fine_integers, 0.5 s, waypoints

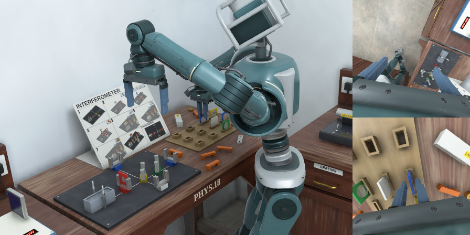R 288 -571 909, 0 0 -100, 82 -58 0, 22. L 360 378 1329, 0 1 -100, 89 -46 0, 110. Base. Camera 90 1652 1824, 14 -91 -38, -99 -12 -7
28814,-57072,90865,-27879,-14465,4,2170,36035,37792,132901,-26818,-16237,-123,11000,0,0,0

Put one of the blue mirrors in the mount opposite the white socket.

28754,-57059,90691,-27949,-14374,1,0,36022,37801,132905,-26807,-16202,-176,11000,30,-32,5
